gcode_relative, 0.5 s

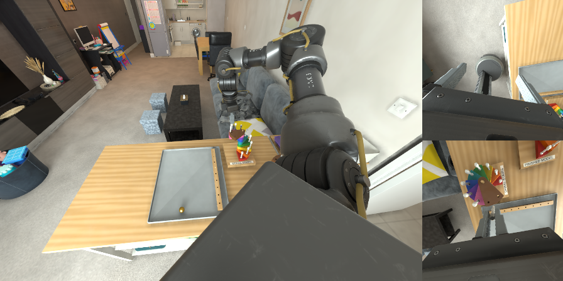R 452 -552 312, -11 -13 -99, -79 62 1, 11. L 450 300 429, 0 0 -100, 44 -90 0, 110. Base. Head -45 45. Camera 108 -56 755, 50 -50 -71, -71 -71 0

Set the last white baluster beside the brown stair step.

T1 G91 G1 X1.8 Y-13.5 Z-1.5 A-0.3 B0.1 C0.9 S0.0
T2 G91 G1 X0.0 Y-0.3 Z0.1
